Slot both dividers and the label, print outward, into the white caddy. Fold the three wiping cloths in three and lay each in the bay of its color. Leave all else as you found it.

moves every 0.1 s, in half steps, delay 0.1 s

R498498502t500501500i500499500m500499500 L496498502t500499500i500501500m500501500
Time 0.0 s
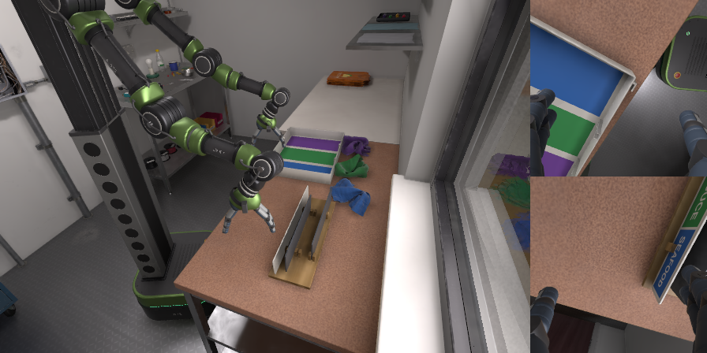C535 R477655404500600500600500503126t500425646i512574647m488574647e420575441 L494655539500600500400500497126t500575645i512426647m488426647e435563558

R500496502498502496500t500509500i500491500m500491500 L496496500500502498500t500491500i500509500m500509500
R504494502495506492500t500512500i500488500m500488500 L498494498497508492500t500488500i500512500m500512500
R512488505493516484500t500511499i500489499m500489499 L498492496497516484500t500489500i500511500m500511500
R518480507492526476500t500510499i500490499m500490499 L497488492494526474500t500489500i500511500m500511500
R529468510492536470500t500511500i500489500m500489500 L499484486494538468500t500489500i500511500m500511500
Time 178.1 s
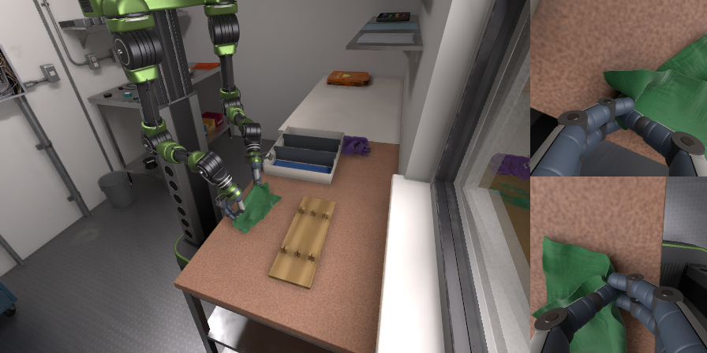C535 R457685453497600502407497536000t500491643i512498645m488501645e377630514 L480685505504599487508487401000t500509642i512507642m488499646e446630611

Rt500488502i500521501m500518501 Lt500511504i500479504m500482501
Rt500485503i500522502m500520502 Lt500514504i500480503m500480501
Rt500486503i500518502m500516502 Lt500513504i500482503m500484502
Rt500494501i500508501m500507501 Lt500506501m500493501
Rt500499501i500502501 Lt500501500
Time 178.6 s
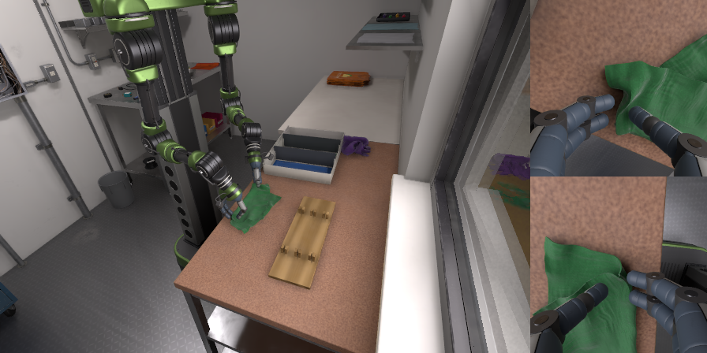C535 R457685453497600502407497536024t500479645i512520646m488520646e377630514 L480685505504599486508486401021t500521645i512485646m488481646e445630611

Ri500499500m500499500
R498490502t500501500m500499500 L498488502502500500500
R498474502i500499500 L498474502
R498450500 L500446500504500502500m500501500
R500428498498500498500 L500426498506502502500
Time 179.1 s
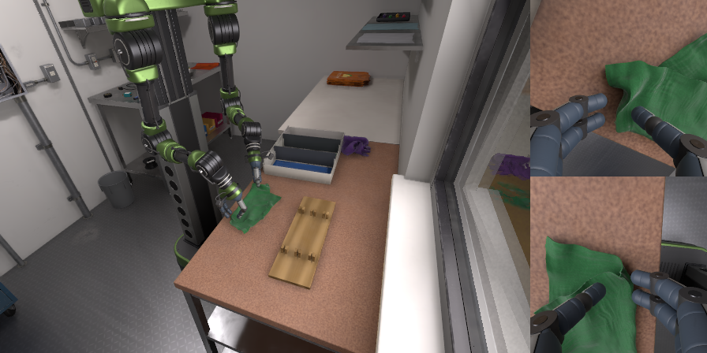C535 R457684453497600502407497536026t500478645i512521646m488521646e377630514 L480683505504599487508487401026t500522645i512479647m488478647e446630611

R505414486498504496500 L503410490508510501500
R510414471496506494500 L507414482510520499500
R519430445495512492500 L512432465510536497500
R527452422495516490500 L517456451510550493500
R536474400495520488500 L520476439507562492500
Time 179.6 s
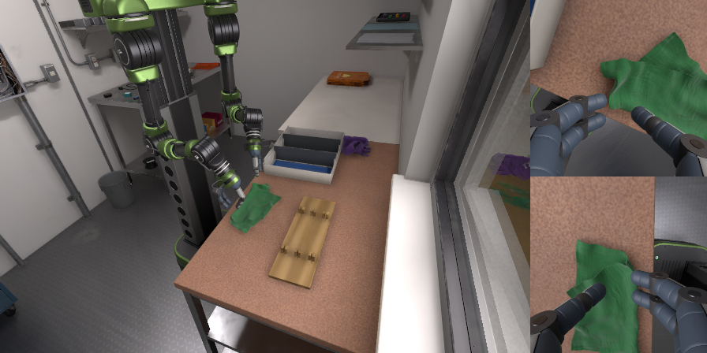C535 R458667448501600500408501539026t500478645i512521647m488521646e380630512 L481667503503600492498492400026t500522645i512479647m488479647e448631603

R541488387495522488500 L524490432505568492500
R542494381493524486500 L524496430503572492500
R543496383491524487500 L524498430503572490500
R539496393491522487500 L524496430501572490500
R534496408491520489500 L524496430499572490500
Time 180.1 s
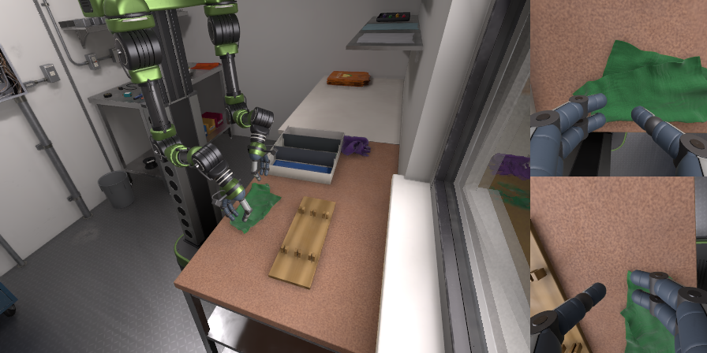C535 R467664424509599496416510553026t500478645i512521647m488521646e393632500 L486664488506600495450498413026t500522645i512479647m488479647e457631583

R526496432494514492500 L524496430499574490500
R515498455496510494500 L524496432497574490500
R507498480 L524496432495574490500
R503498492498502498500 L524496432495572490500
L526496432493572490500
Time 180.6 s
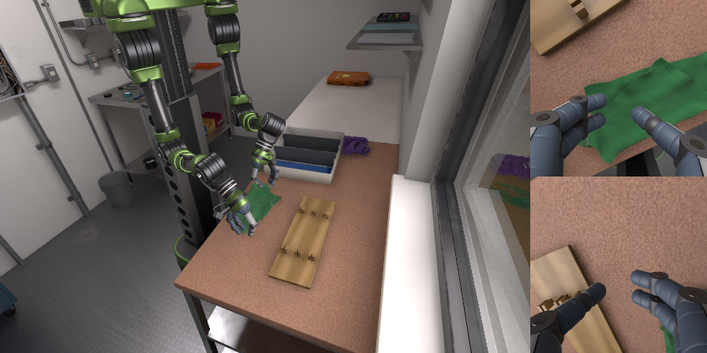C535 R473664409515599491423517561026t500478645i512521647m488521646e399631492 L491664473510599490412504452026t500522645i512479647m488479647e466626564

L524496432493572490500
L522496438494566492500
R498498504 L521496447494558494500
L516496461496544496500
L510498475496530496500
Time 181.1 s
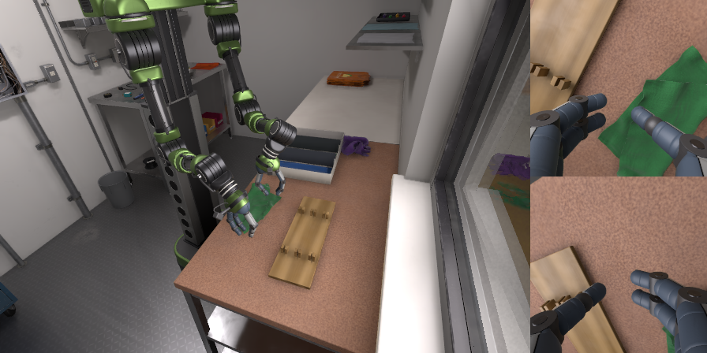C535 R473664409515598491423517561026t500478645i512521647m488521646e399631491 L497664458508598481400509501026t500522645i512479647m488479647e473617547

L503498490
hold
L500498500500502500500
L500498502
hold
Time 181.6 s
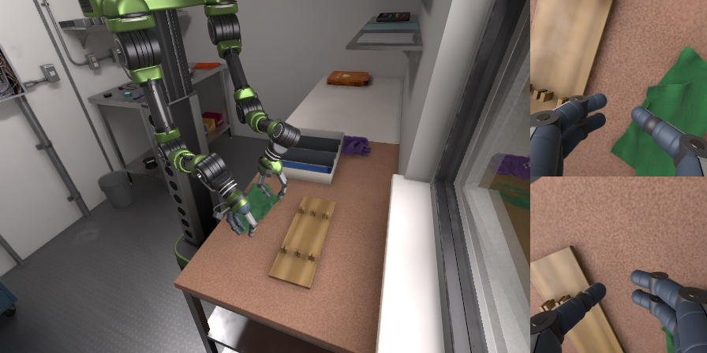C535 R473664409515598490423517561026t500478645i512521647m488521646e399631492 L498663454507597478402510514026t500522645i512479647m488479647e475613543

B499501499
B498508496
B495521488
B491536480
B488549473
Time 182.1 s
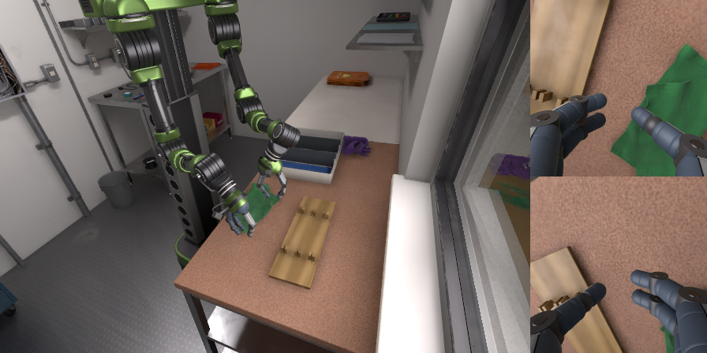C535 R472664410515598491424517563026t500478645i512521647m488521646e399631495 L497664455507597479402510516026t500522645i512479647m488479647e476613545

B486557469
B486560467
B486558468
B488551471
B490540477
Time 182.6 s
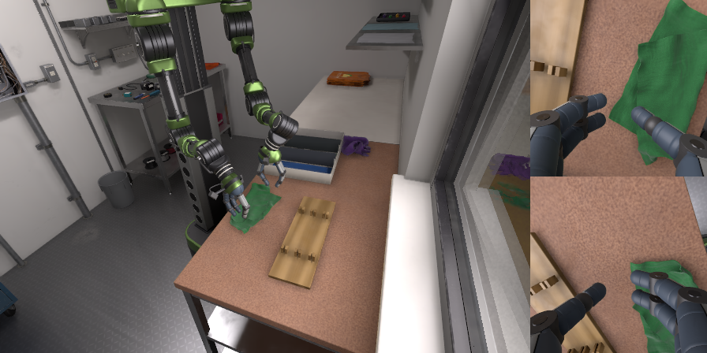C535 R467663433513598488431518570026t500478645i512521647m488521646e403631523 L497663475504597477404510526026t500522645i512479647m488479647e485613564

B494526485
B497512493
hold
hold
hold
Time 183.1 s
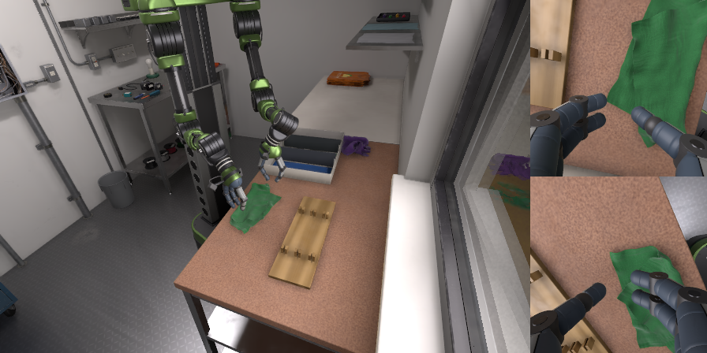C535 R465664441513598488435517574026t500478645i512521647m488521646e406631535 L497663482503597477406510531026t500522645i512479647m488479647e490613572

hold
hold
hold
hold
hold
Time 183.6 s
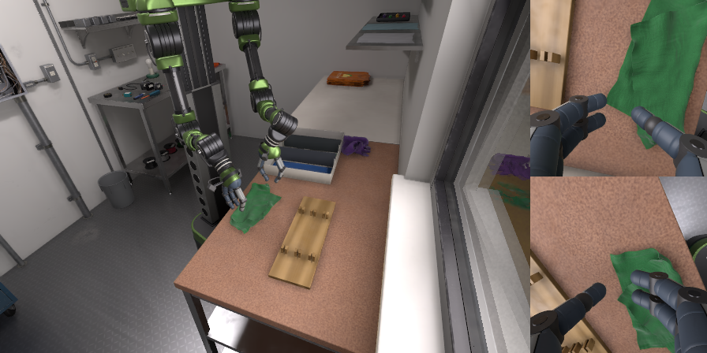C535 R464664441513598488435517574026t500478645i512521647m488521646e405631535 L497663481503597477406510531026t500522645i512479647m488479647e489613572

hold
R500514502502496504500t500498500i500502500m500502500 L500514502502500500500t500503500i500497500m500497500
R502532504506494508500 L504534502504500500500
R504560504513488515500 L508562499508500501500
R506580502517484519500 L510582497512498501500
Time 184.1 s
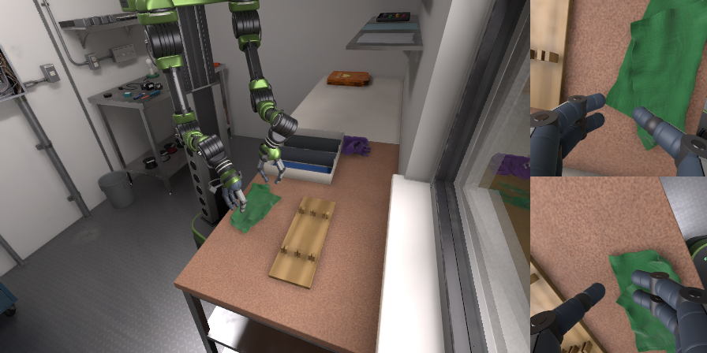C535 R464666441511599490433515573028t500477645i512522647m488522646e406631534 L497666481503598479406510531030t500524645i512477647m488477647e490613571

R506590500517484519500 L508592497512498501500
R504588500513486517500 L506590498510498501500
R502572502 L504574500
R500556502502496506500 L502554504502500500500
R500536504 L500536506
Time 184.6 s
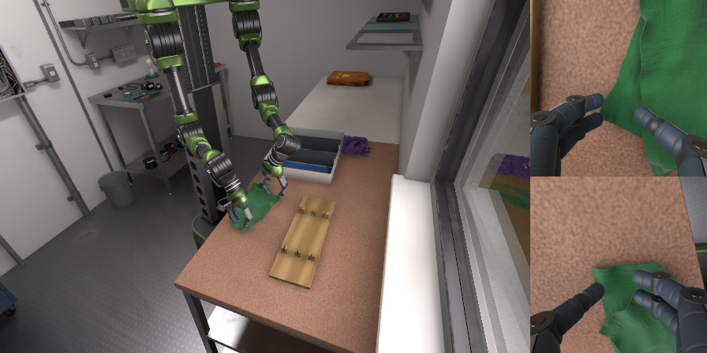C535 R465684441499600501425498566029t500476645i512523647m488523647e410629528 L498684480502599487405506531032t500525645i512476647m488476647e492606563

R500522504 L500520504
L500508502
hold
hold
Rt500503501i500496500m500496500 Lt500498501i500505500m500505500
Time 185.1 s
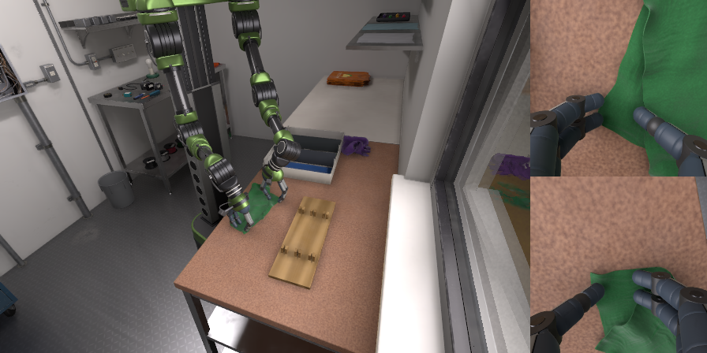C535 R465689441498600501425498566029t500476645i512523647m488523647e410629527 L498688481502599487405506531031t500524645i512476647m488476647e493603561

Rt500504501i500495500m500495500 Lt500497501m500506500
Li500505500
Rt500501500i500495500m500495500 Lt500496501i500505500m500506500
Ri500495500m500495500 Lt500495500i500505500m500506500
Ri500495500m500495500 L502508502t500495500i500505500m500506500
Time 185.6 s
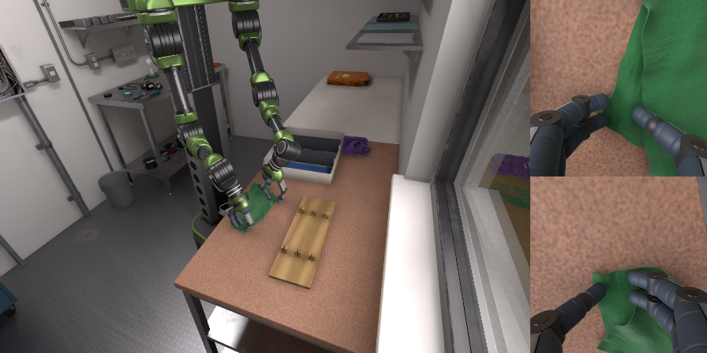C535 R466689441499600500425499566022t500478646i512518647m488518647e410629527 L498688481501599487405505531024t500523646i512482647m488482647e493602561

Ri500495500m500495500 Lt500494500i500506500m500506500
Ri500495500m500495500 Lt500499500i500506500m500506500
Ri500494500m500495500 Li500506500m500506500
Ri500494500m500495500 Li500506500m500506500
Ri500494500m500495500 Li500506500m500507500
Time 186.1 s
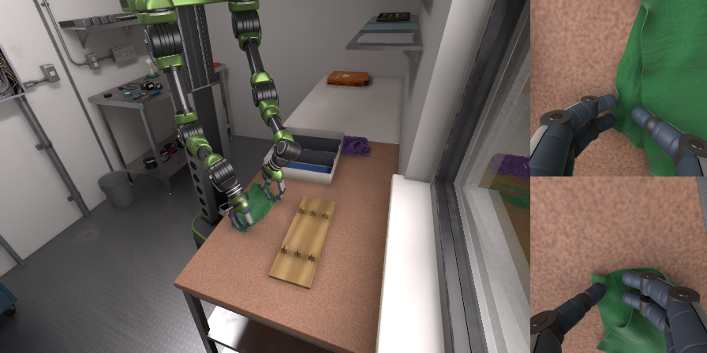C535 R465689441499600500425499566016t500478646i512512647m488510647e410629527 L498688481501599487405505531015t500523646i512490647m488491647e493602560

Ri500494500m500495500 Li500506499m500507499
Ri500494499m500495500 Lt500499500i500506500m500507499
Ri500493499m500494500 Lt500492498i500505498m500507497
Ri500494500 Lt500479492i500513493m500516492
Rt500512496i500491496m500491496 Lt500468485i500520487m500523486
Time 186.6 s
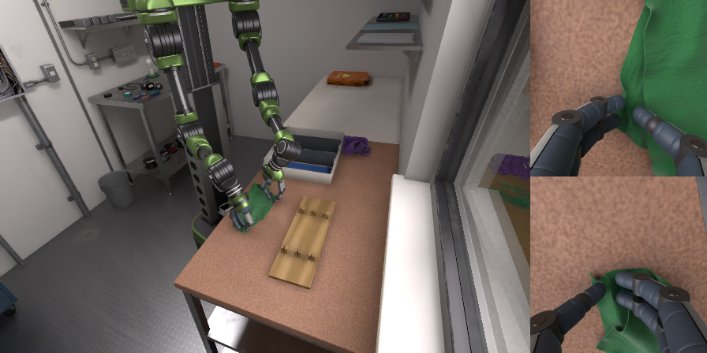C535 R466689441498600501425498566009t500478645i512505647m488504647e410629527 L498688480502599487405506531009t500523646i512498647m488497647e493602560

Rt500525489i500483490m500483490 Lt500472485i500520488m500521487
Rt500533483i500477485m500477485
Rt500526486i500482488 Lt500480489
Lm500519489
hold
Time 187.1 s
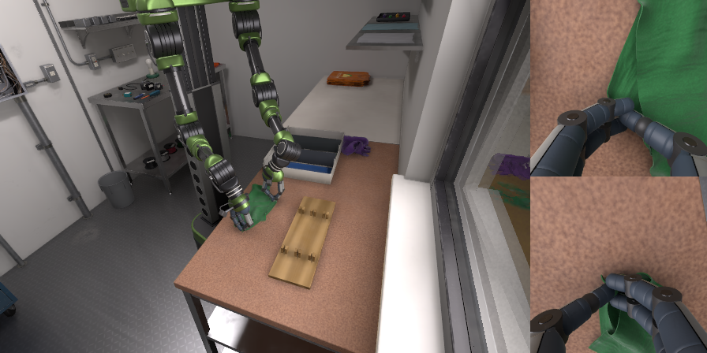C535 R465689441498600501425498566000t500487642i512496643m488497644e410629527 L498689480502599487405506531000t500509641i512507642m488504643e493603561

Lt500479489
hold
Li500515490
Lt500479488m500519488
R498494504 L500494504
R498484504 L500484506
R498468502 L500470504
R500456502 L500458504t500481490i500514492m500516490
R498456502 L498456504t500487494i500510495m500512493
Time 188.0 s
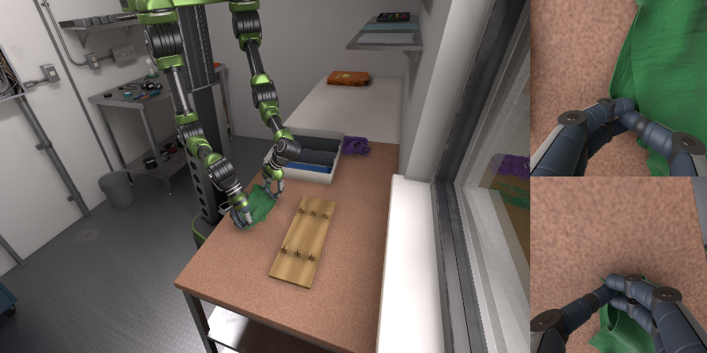C535 R465687441498600502425498566000t500488642i512496643m488497644e410629527 L499686480502599487405506531000t500509641i512507642m488506643e492605562

R498464504 L498464504t500492497i500506497m500508496
R498478502 L498480504t500495499i500505498m500505498
R500490502 Lt500494498m500506497
Lt500493497
Lt500492497i500506497
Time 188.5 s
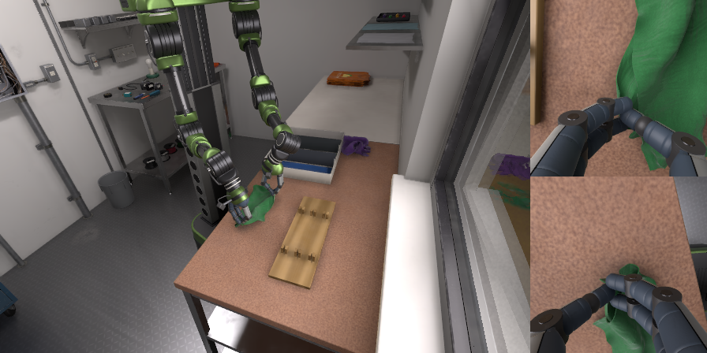C535 R465681441498600501425498566000t500488642i512496643m488497644e410629527 L498681481502599487405506531000t500510642i512505644m488505644e492607565

hold
hold
hold
L500498504
R502498504 L502498504
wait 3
R500492502500498500500 L500490504500498500500
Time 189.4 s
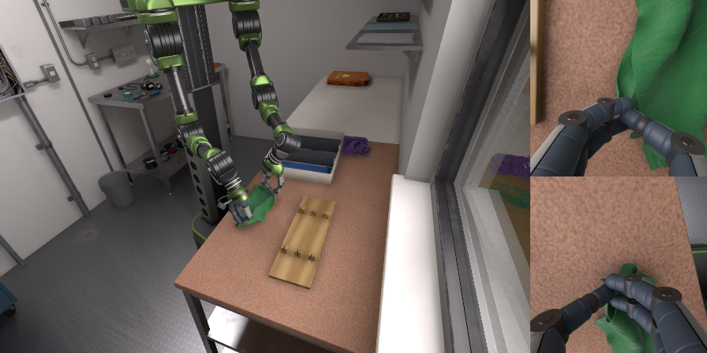C535 R465681441498600502425498566000t500488642i512496643m488497644e410629527 L499681481502599487405506531000t500510642i512505644m488505644e492607565

R502482504500496500500 L500482506498496500500
R506466504500490500500 L501466510498494502500
R508452505498486500500 L501452512496490504500
R514434507498478500500 L503432518494486504500
R521418509498474500500 L504416524490480505500
